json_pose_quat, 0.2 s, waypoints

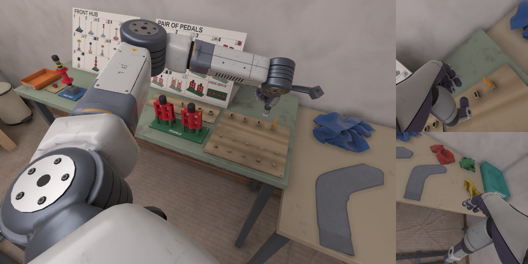R 425 -440 254, 0 0 -100, 100 0 0, 96, tips 15 -12 123, 21 106 124, 4 106 125, -13 107 122, -28 104 102. L 639 288 96, 1 9 -100, -91 -41 -5, 12, tips 17 -28 107, 17 -66 108, 6 -43 74, -10 -40 66, -21 -39 59. Base. Head 47 46. Camera 104 59 531, 47 51 -72, 74 -68 0
{"right": {"position": [0.425, -0.440, 0.254], "rotation": [0.000, 0.707, 0.707, 0.000], "gripper": 0.096, "thumb": [0.015, -0.012, 0.123], "index": [0.021, 0.106, 0.124], "middle": [0.004, 0.106, 0.125], "ring": [-0.013, 0.107, 0.122], "little": [-0.028, 0.104, 0.102]}, "left": {"position": [0.639, 0.288, 0.096], "rotation": [0.040, -0.841, 0.540, 0.018], "gripper": 0.012, "thumb": [0.017, -0.028, 0.107], "index": [0.017, -0.066, 0.108], "middle": [0.006, -0.043, 0.074], "ring": [-0.010, -0.040, 0.066], "little": [-0.021, -0.039, 0.059]}, "base": [0.000, 0.000, 0.000], "head": [0.828, 0.800]}

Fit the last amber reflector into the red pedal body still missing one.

{"left": {"position": [0.669, 0.266, 0.086], "rotation": [0.026, -0.840, 0.543, -0.008], "thumb": [0.018, -0.028, 0.106], "little": [-0.021, -0.040, 0.059]}}
